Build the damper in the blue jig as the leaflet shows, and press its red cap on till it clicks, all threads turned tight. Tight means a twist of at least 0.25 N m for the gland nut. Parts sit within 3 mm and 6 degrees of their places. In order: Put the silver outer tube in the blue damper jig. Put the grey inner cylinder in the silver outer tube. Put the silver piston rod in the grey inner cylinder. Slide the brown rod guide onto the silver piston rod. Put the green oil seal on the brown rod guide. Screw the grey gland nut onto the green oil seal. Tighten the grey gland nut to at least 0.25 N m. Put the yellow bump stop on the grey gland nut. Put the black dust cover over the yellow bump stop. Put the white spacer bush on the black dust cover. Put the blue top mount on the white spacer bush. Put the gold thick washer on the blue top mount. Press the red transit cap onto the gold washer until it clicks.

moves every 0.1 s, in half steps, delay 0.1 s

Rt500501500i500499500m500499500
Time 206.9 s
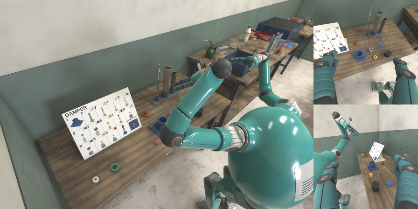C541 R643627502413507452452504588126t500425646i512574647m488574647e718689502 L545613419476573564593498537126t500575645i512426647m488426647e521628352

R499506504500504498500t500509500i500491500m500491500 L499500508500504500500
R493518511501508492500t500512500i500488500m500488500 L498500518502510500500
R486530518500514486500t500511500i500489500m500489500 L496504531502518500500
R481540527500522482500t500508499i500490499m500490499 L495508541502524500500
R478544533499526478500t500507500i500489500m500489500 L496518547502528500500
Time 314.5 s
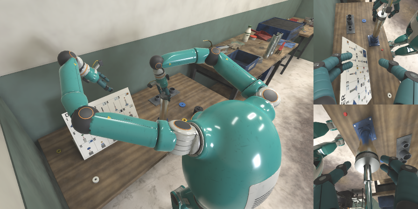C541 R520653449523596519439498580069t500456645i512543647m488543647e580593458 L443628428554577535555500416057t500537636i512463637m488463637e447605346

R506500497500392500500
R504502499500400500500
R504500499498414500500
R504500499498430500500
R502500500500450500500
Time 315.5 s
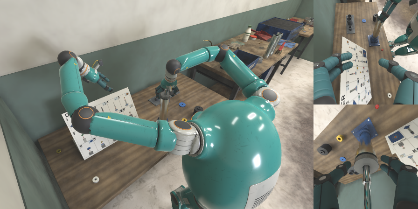C541 R520653449493596529402498481069t500456645i512543647m488543647e591594467 L443628428554577535555500416057t500537636i512463637m488463637e447605346

hold
R500500500t500508501i500493500m500493500
Rt500512501i500488500m500488500
Rt500512500i500488500m500488500
Rt500502500i500498500m500498500
Rt500509498i500495499m500494499
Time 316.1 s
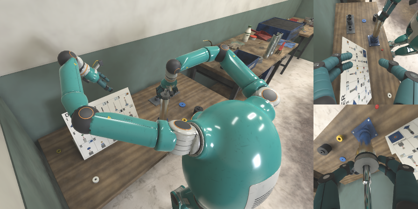C541 R520653450493596529402499481052t500465646i512534647m488535647e591594467 L443628428554577535555500416057t500537636i512463637m488463637e447605346

Rt500519495i500488497m500487497
Rt500526492i500481495m500480495
R500500500
R500500500500510500500t500526492i500480495m500478495
R498500500500528500500m500479495
R498500500500548500500t500525492e475488479
R496498501502570498500i500481496
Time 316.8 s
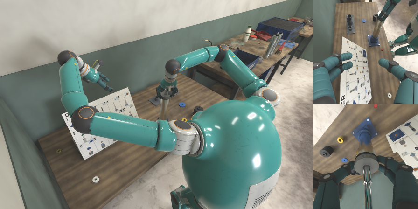C541 R520653449496596529400498491049t500467645i512532646m488534646e590594466 L443628428554577535555500416057t500537636i512463637m488463637e447605346

R496498501502588498500
R496500502500600500500
R496500502500606500500
R497498504502610498500
R499498504502610498500
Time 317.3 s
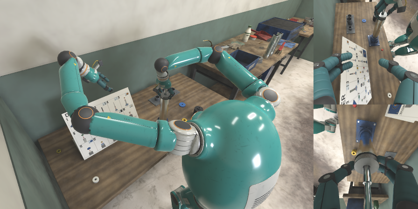C541 R519653449521596520434498575049t500467645i512532646m488534646e579594457 L443628428554577535555500416057t500537636i512463637m488463637e447605346

R499498504500610498500
R501498504500610498500
R501498504500608498500e505504505
R502498504500610498500
R502498504500610498500
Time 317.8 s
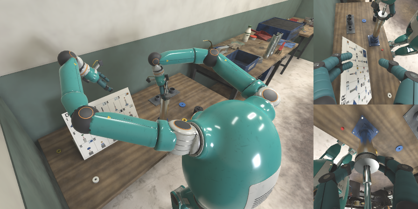C541 R519654450528596492532498595049t500467645i512532646m488534646e578596458 L443628428554577535555500416057t500537636i512463637m488463637e447605346

R502498504500610498500
R504498501500610500500
R506498499500610500500e559476533
R506498499500610498500
R506498499500610498500
